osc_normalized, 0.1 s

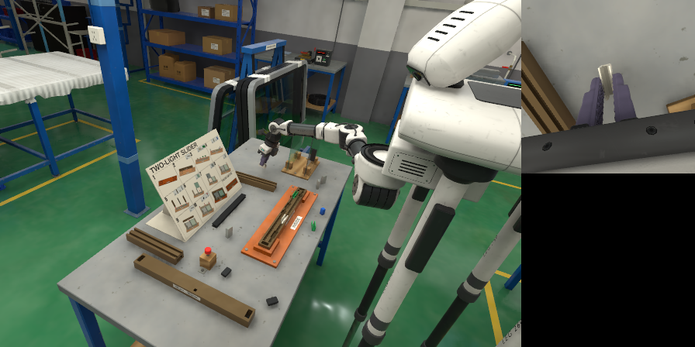R 772 -436 63, 25 -5 -97, -18 -98 0, 13. Base. Camera 257 760 804, 34 -78 -53, -89 -45 9

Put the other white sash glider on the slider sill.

[-0.074, 0.128, 0.020, 0.006, -0.003, 0.135, 1.00, 0.000, 0.000, 0.000]
